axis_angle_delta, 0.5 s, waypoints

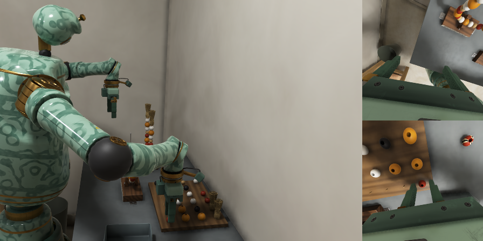R 437 -323 44, 0 1 -100, -12 -99 -1, 33. L 360 332 214, 0 -1 -100, 1 -100 1, 110. Base. Camera 123 -1173 583, 35 90 -25, 94 -35 6

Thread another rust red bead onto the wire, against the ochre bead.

right position: 0.0 0.0 -1.3; rotation: -0.71 0.23 -0.66 0.2
left position: 0.0 0.0 0.0
base: 0.0 0.0 0.0
